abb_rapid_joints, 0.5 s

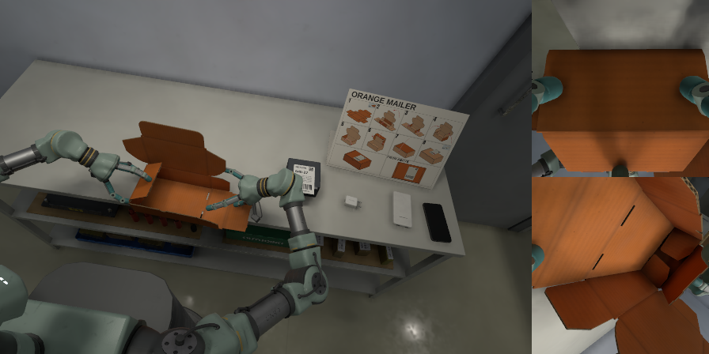R joints 48 45 -38 86 -101 94 86, 530 -189 880, 5 81 -58, -3 58 81, 142, tips 0 -78 148, 71 41 147, -72 40 147. L joints 72 44 -81 90 -78 66 39, 521 92 870, -4 -77 -64, 88 27 -38, 111, tips 0 63 147, 54 -31 147, -56 -33 147. Torso joints 302. Base. Camera 46 -313 1754, 55 0 -84, 13 -99 9
T_ROB_R: MoveAbsJ [47.7,45.2,-37.8,85.5,-100.6,93.8,85.6], vmax, fine, tool0;
T_ROB_R: g_MoveTo 142.1;
T_ROB_R: Set_thumb [0.0,-78.1,147.9];
T_ROB_R: Set_index [70.6,40.9,146.9];
T_ROB_R: Set_middle [-71.6,40.0,146.8];
T_ROB_L: MoveAbsJ [72.2,44.0,-80.6,89.7,-77.8,66.3,39.2], vmax, fine, tool0;
T_ROB_L: g_MoveTo 110.9;
T_ROB_L: Set_thumb [0.0,63.4,147.0];
T_ROB_L: Set_index [54.0,-31.0,147.0];
T_ROB_L: Set_middle [-55.8,-32.5,146.6];
Set_torso [302.2];
Set_base [0.0,0.0,0.0];

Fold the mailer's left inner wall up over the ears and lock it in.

T_ROB_R: MoveAbsJ [44.7,45.0,-36.1,84.8,-97.4,92.2,77.9], vmax, fine, tool0;
T_ROB_R: Set_thumb [0.0,-90.6,142.9];
T_ROB_R: Set_index [70.6,40.6,146.7];
T_ROB_R: Set_middle [-71.2,41.5,146.9];
T_ROB_L: MoveAbsJ [72.3,43.7,-80.8,89.5,-78.2,66.2,39.5], vmax, fine, tool0;
T_ROB_L: g_MoveTo 91.5;
T_ROB_L: Set_thumb [0.0,61.4,147.1];
T_ROB_L: Set_index [53.1,-30.6,147.0];
T_ROB_L: Set_middle [-52.9,-30.6,146.0];
Set_base [0.0,0.1,0.0];
